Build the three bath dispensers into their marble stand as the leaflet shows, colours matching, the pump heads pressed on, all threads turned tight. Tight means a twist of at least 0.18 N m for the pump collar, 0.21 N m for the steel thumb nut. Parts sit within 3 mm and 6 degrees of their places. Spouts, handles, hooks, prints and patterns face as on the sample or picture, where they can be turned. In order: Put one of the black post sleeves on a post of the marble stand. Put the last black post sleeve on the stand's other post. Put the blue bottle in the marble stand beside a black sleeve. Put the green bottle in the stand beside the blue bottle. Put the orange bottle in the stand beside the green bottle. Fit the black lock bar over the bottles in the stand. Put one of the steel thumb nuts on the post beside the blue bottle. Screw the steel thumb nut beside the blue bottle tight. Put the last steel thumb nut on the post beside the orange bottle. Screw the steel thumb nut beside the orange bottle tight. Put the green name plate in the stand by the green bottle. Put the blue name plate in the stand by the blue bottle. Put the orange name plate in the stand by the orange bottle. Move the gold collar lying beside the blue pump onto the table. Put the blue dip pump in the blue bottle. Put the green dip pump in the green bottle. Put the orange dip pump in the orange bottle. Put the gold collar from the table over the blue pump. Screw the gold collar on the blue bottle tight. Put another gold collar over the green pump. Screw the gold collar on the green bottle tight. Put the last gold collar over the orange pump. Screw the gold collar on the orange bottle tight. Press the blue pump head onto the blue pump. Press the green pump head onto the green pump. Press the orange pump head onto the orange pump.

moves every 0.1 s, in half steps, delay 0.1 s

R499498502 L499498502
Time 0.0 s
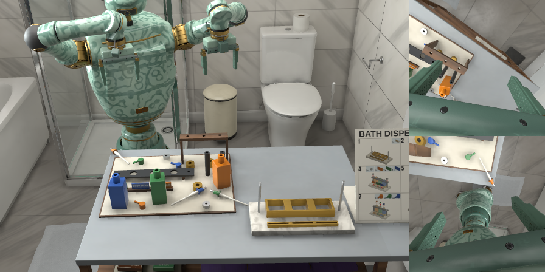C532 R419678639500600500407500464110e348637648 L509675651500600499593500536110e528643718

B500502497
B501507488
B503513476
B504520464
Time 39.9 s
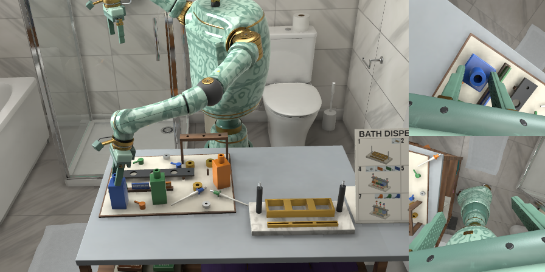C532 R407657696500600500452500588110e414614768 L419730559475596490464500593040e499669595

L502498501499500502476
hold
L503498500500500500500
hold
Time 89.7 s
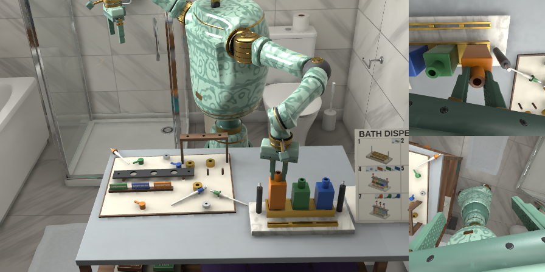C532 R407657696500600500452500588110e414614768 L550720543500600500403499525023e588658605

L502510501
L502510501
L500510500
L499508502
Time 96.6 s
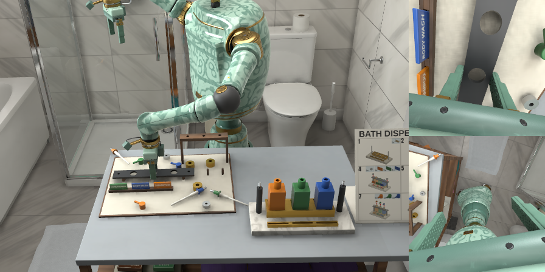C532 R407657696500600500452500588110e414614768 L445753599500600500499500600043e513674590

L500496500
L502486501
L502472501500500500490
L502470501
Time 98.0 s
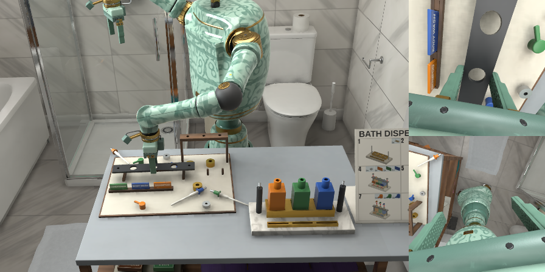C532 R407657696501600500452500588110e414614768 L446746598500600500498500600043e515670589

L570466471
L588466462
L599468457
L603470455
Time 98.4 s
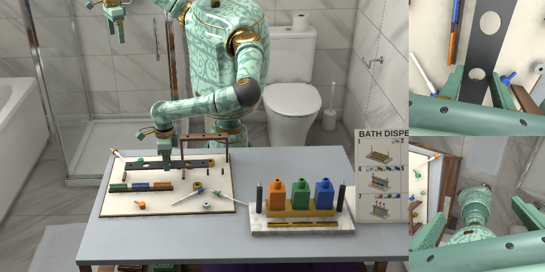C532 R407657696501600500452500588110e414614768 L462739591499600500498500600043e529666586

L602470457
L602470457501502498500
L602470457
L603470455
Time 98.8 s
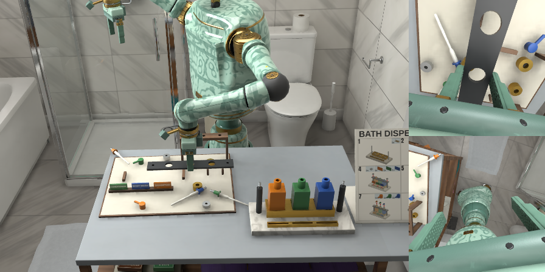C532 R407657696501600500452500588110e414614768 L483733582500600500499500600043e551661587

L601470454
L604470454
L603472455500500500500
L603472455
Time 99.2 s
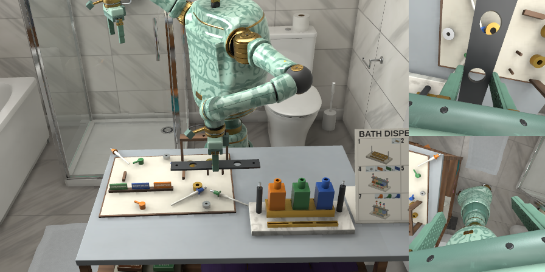C532 R407657696501600500452500588110e414614768 L505727572500600500499500600043e571659593

L603470455e564500541
L603468455498502499500
L600470456
L600472456
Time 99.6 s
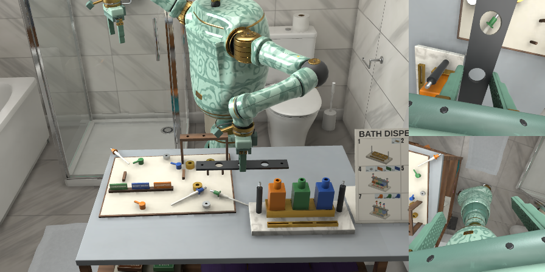C532 R407657696500600500452500588110e414613768 L527721562499600500501500600043e585658602

L603470455
L603472455
L603472455e519492521
L600480456
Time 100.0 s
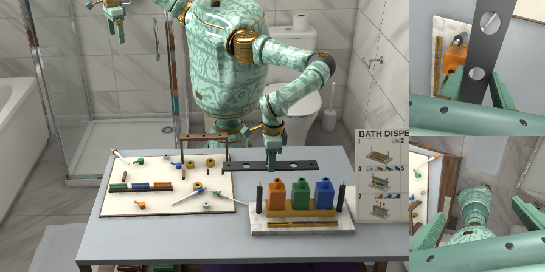C532 R407657696501600500452500588110e414613768 L548715552499600500500500600043e592655609

L595490457
L577506464
L556522476
L529528486
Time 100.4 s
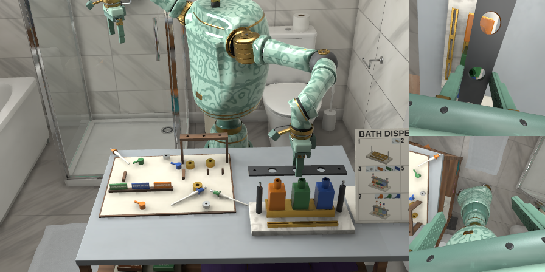C532 R407657696500600500452500588110e414614768 L566714544499600500500500600043e594654611

L512524494
L504514498
hold
hold
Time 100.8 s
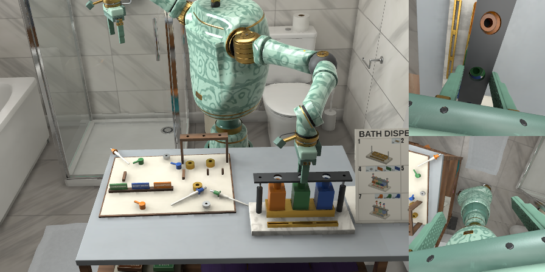C532 R407657696501600500452500588110e414614768 L569719543500600500501500600043e594655611

hold
L499498502500502500500
L498500499
L498504499
L500508500
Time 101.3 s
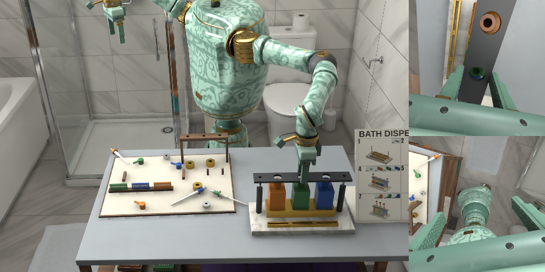C532 R407657696500600500452500588110e414614768 L569719543500600500501500600043e594655610

L500508500
L500508500
L499510502e500510500
L499510502
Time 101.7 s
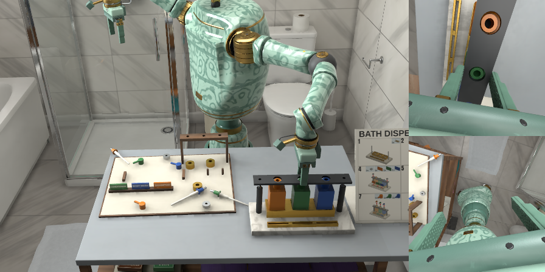C532 R407657696500600500452500588110e414614768 L569721542500600500501500600043e593655610

L500508500
L500496500
hold
hold
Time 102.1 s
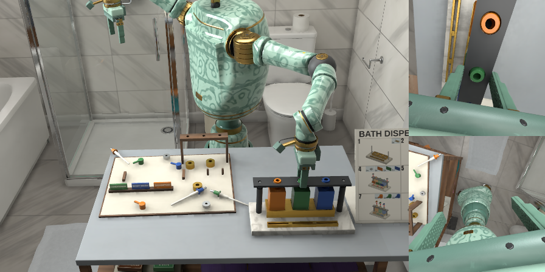C532 R407657696500600500452500588110e414614768 L569722542500600500501500600043e593657610

hold
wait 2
L502500501
L502504501
L502508501
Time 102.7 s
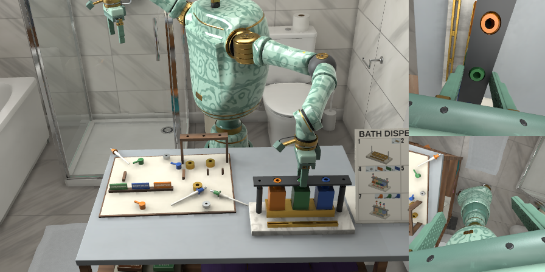C532 R407657696500600500452500588110e414614768 L569722542500600500501500600043e593656610

L499510502
L499510502
L500508500
L502508501
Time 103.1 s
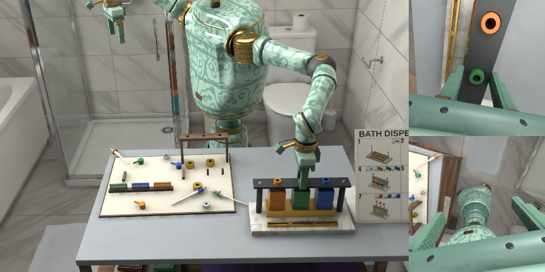C532 R407657696500600500452500588110e414614768 L569725542500600500501500600043e593657610

L502510501
L500510500
L500510500
R500500500 L500510500
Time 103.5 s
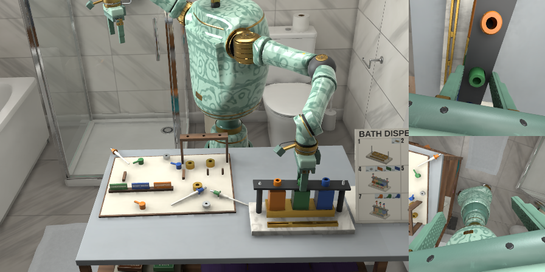C532 R407657696500600500452500588110e414614768 L569726542499600500501500600043e593658610

hold
L500500500500500500500
hold
hold
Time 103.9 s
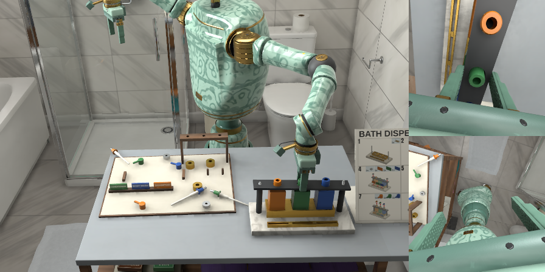C532 R407657696501600500452500588110e414614768 L569726542499600499501501600043e593657610

hold
hold
hold
L499500502502500501510
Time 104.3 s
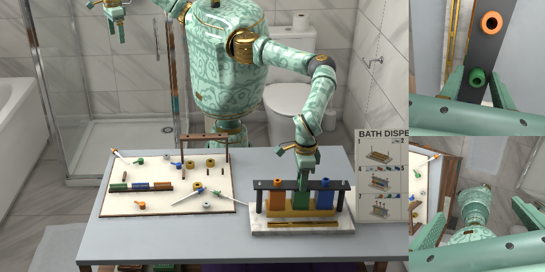C532 R407657696500600500452500588110e414614768 L569726542500600499501501600043e593657610

hold
L502500501500500500500
hold
L500492500
L500478500
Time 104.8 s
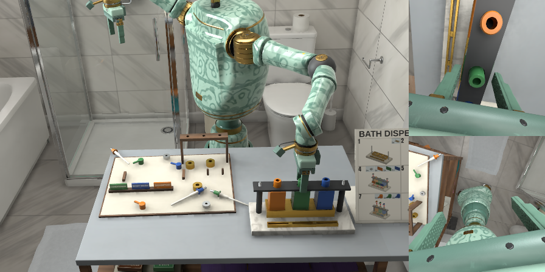C532 R407657696500600500452500588110e414614768 L569726542500600500501500600053e593657610

L497460500
L493442503
L475436504500500500490
L443450508500498500500
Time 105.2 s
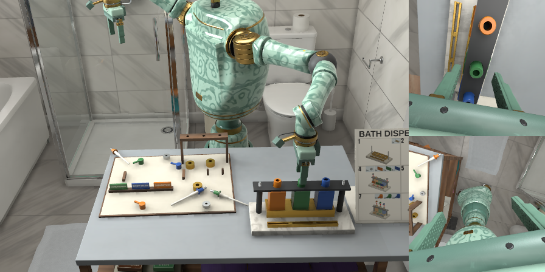C532 R407657696500600500452500588110e414614768 L568717543499600500501500600052e593655610

L412472513501496498500e481502479
L395494516501494498500e472510470
L387508518e466512466
L387516518502496501500e461512465
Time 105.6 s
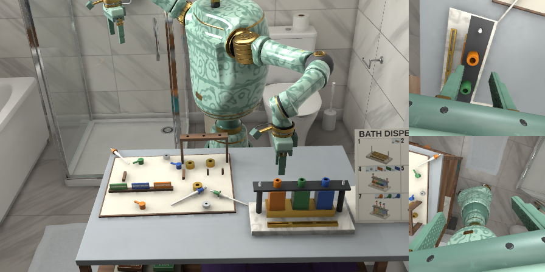C532 R407657696500600500452500588110e414614768 L549712545500600500498500600043e590654607

L386518519502494501500e455512463
L388520519e451510462
L387522518500496500500e443512459
L390522517500494500500
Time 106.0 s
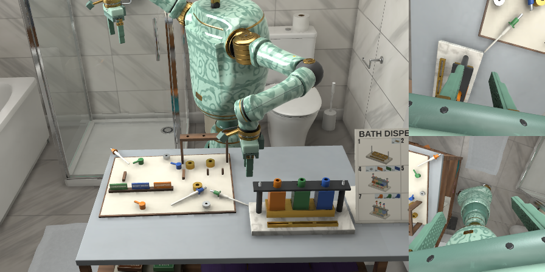C532 R407657696500600500452500588110e414614768 L525716549500600501495500600043e580656599

L394530518500494500500
L401546515500496503500
L415562513500496503500
L436580511500496500500
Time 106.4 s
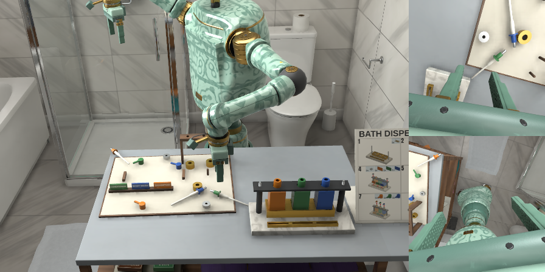C532 R407657696500600500452500588110e414614768 L502725553500600501491499600043e566659591

L458588507
L477582505
L492562501
L500542500
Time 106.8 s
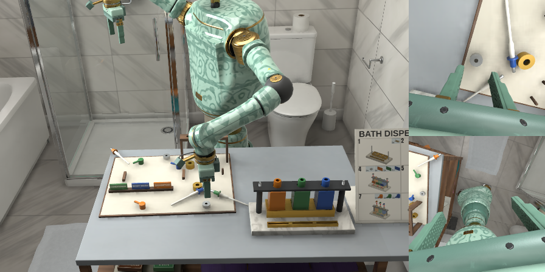C532 R407657696500600500452500588110e414614768 L494742555501600501489499599043e555664588

L503524500
L502510501
hold
hold
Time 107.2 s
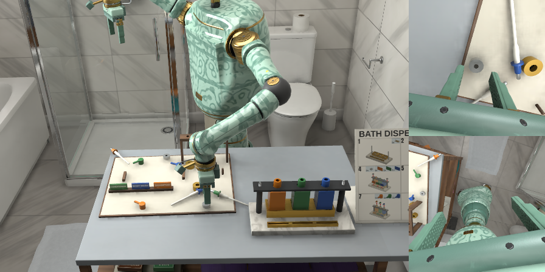C532 R407657696500600500452500588110e414614768 L494747555500600501490499599043e553666587

hold
L501510498499498502500
L500522497
L498532499
L498536499
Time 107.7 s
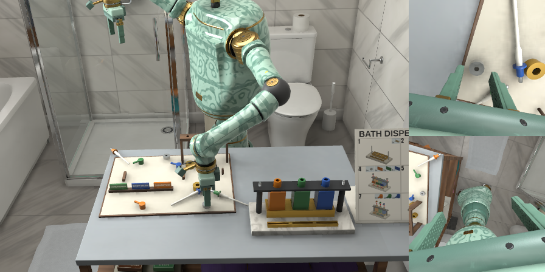C532 R407657696500600500452500588110e414614768 L494750554500600501489499599043e553667587

L500530500497500500500
L500518500
L503508500
hold
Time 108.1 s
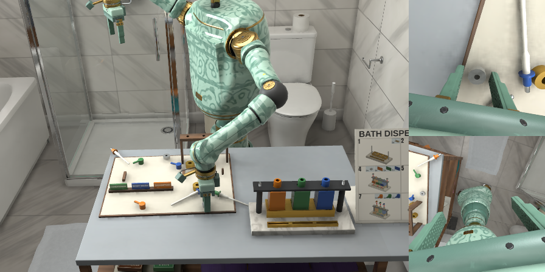C532 R407657696500600500452500588110e414614768 L494755554499600499489500599043e551669587

hold
L500498500500500500478
hold
hold
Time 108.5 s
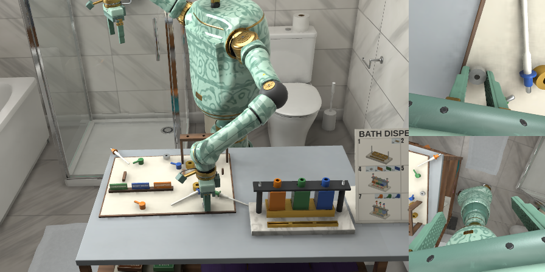C532 R407657696500600500452500588110e414614768 L494756554500600500489500599027e551669587

hold
L499496502500500500493
L499482502500500500504
L502470501
L502468501
L500472500
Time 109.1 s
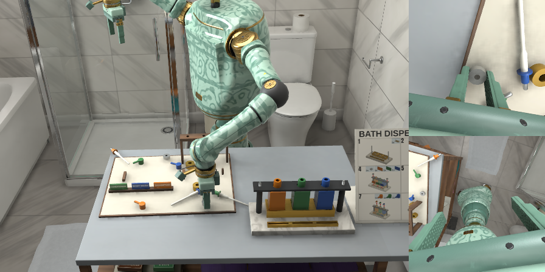C532 R407657696501600500452500588110e414614768 L494752554500600499489501599027e552668587

L500484500
hold
hold
L500484500
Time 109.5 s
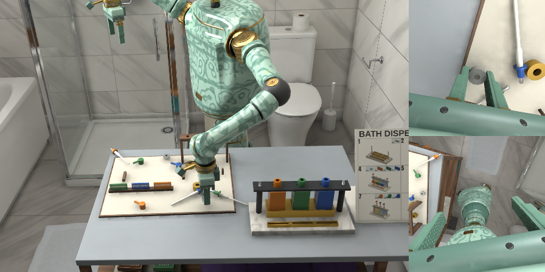C532 R407657696500600500452500588110e414614768 L494749554500600500489500599027e553667587

L502466501
L507442500500494500500
L513426499501484498500
L527420497501462498500
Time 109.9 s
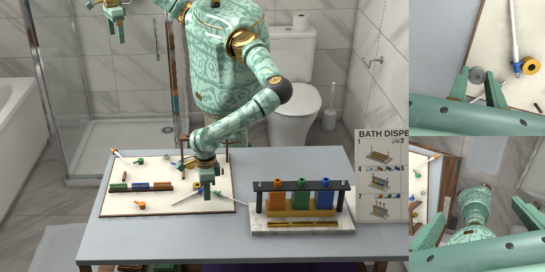C532 R407657696501600500452500588110e414614768 L494742554499600499487501599027e555665588

L540422496500444500500
L557430496500432500500
L568442494501430498500
R502498501 L576456493501430498500
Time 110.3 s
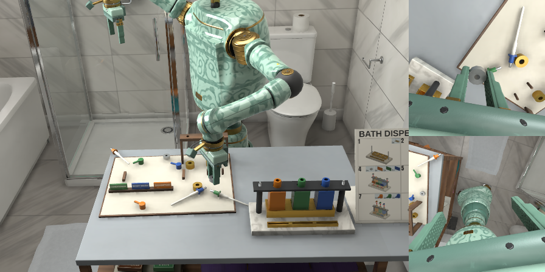C532 R407657696501600500452500588110e414614768 L502726553500600499452501588027e564660590

L582468492500432500500
L587476491500432500500e558492532
L589480492500430500500e554500531
L589482492501430498500
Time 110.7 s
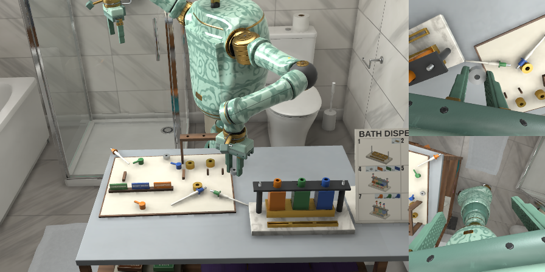C532 R407657696501600500452500588110e414614768 L520719551500600500415500553027e576657596

L589482492501430498500
L587482491501432498500
L587480491500430500500
L587480491500430500500
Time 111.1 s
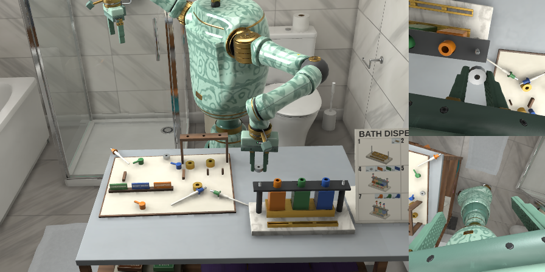C532 R407657696501600500452500588110e414614768 L538715549500600500400500504027e586656603

L587480491498432499500
L588482494500432497500e528504530
L588482494501430498500
L587482491500430500500
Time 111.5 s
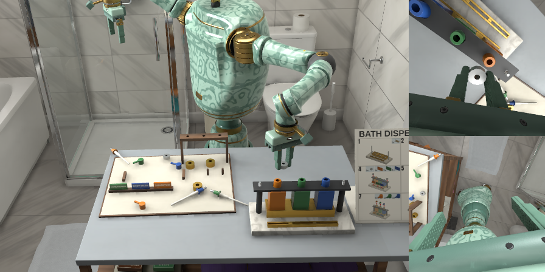C532 R407657696500600500452500588110e414614768 L557711547500600500411500454027e593655610

L586480490500432500500
L587480491500432500500
L589482492501430498500e510502514
L586490493500432497500
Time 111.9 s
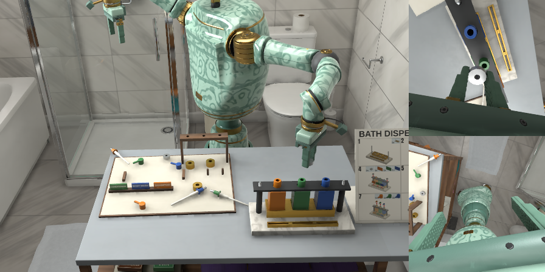C532 R407657696500600500452500588110e414614768 L576707545499600501446500416027e597655614

L586500493500432497500
L582518492500438500500
L572536492500446500500
L551548494498466499500
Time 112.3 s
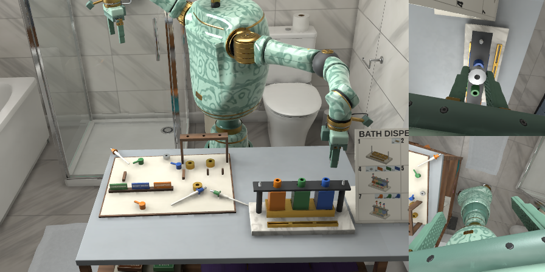C532 R407657696500600500452500588110e414614768 L594708543499600501493501400027e597656615

L527550497
L512540501498498499500e500528500
L504528501
L502514501
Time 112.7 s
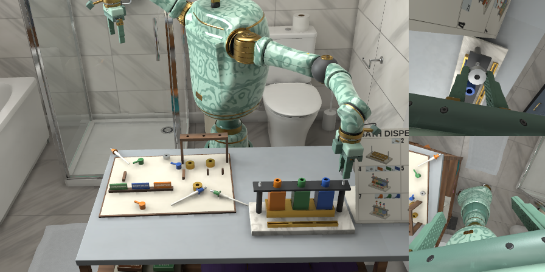C532 R407657696500600500452500588110e414614768 L601718542499600500508500400027e597661615

hold
hold
L499500502
L498504499501500498500
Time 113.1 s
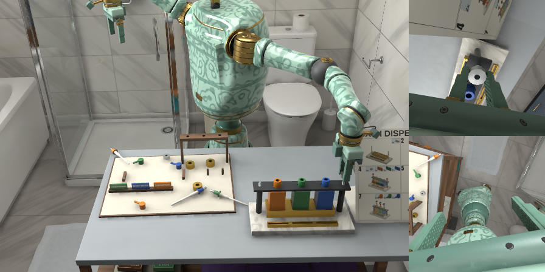C532 R407657696500600500452500588110e414614768 L601719542500600500508500400027e597663615

L497508498
L497510498
L498508499
L500508500
